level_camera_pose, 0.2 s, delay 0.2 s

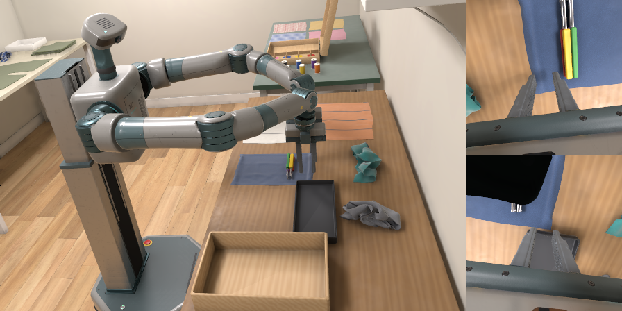R 151 829 1289, 0 100 0, 99 0 -16, 32. L 168 848 1452, 0 100 0, -99 0 16, 34. Base. Camera 895, -7 50 86, 99 13 0
R538707572500600500599500484032 L542712613500600500401500516034 B500500500

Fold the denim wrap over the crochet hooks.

R540715582500600500599500484032 L546716614500600500401500516031
